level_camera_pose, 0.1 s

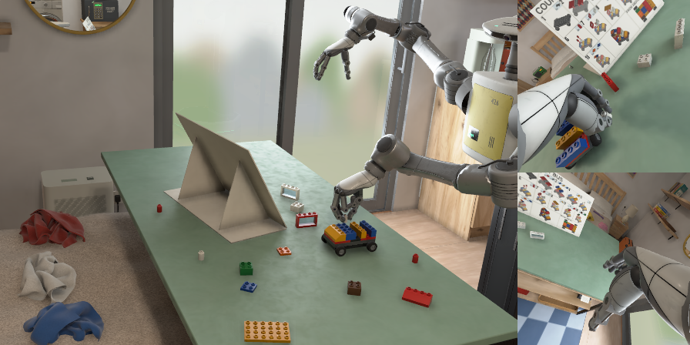R 306 415 2220, 0 100 0, -97 0 -22, 104, tips 9 -10 133, 25 112 135, 7 113 135, -11 113 131. L 294 701 1584, 0 100 0, 98 0 21, 5, tips 17 -39 133, 26 -59 135, 7 -62 135, -11 -46 60. Base. Camera 749, 2 34 94, 100 -6 0
R577604805500600500403500478104t500500500i500500500m500500500r500500500 L573675646500600500598500521005t500500500i500500500m500500500r500500500 B500500500

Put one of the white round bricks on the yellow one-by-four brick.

L573675646500600500598500521000t500486496i498506497m500508496r500501501
